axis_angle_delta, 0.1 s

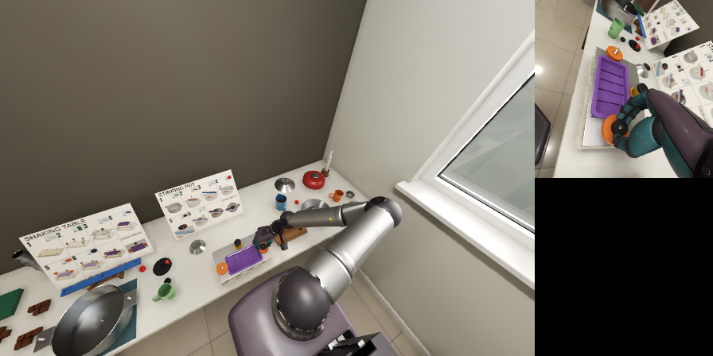R 373 -46 112, -1 0 -100, 42 91 0, 21, tips 15 28 124, 24 65 125, 7 64 125, -10 43 56, -22 42 51. Base. Camera 13 114 990, 63 -32 -71, -46 -89 0

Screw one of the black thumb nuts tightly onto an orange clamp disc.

position: -0.2 0.2 0.0; rotation: 0.05 0.00 -1.00 12.4; gripper: 0.6; thumb: 0.3 1.5 -0.4; index: -0.1 -0.7 -0.2; middle: -0.1 -0.5 -0.2; ring: 0.0 0.0 0.0; little: 0.1 0.0 0.0
base: 0.0 0.0 0.0
